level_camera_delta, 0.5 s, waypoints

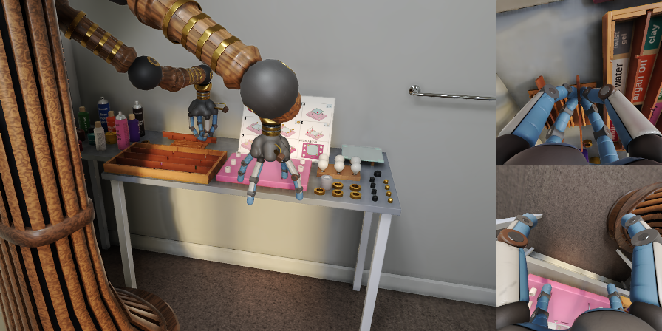R 75 558 1108, 0 100 0, -84 0 55, 195, tips 0 -110 179, 109 0 179, 0 109 179, -109 0 179. L -196 585 1650, -3 100 1, 40 2 -91, 4, tips 0 11 178, 13 -2 177, 2 -12 177, -11 1 177. Base. Camera 653, 1 40 92, 100 -2 0

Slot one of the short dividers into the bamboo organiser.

R500500500500500500500t500500500 L494486386500566499496t501478485i470506478m496531477r530496478 B500500500
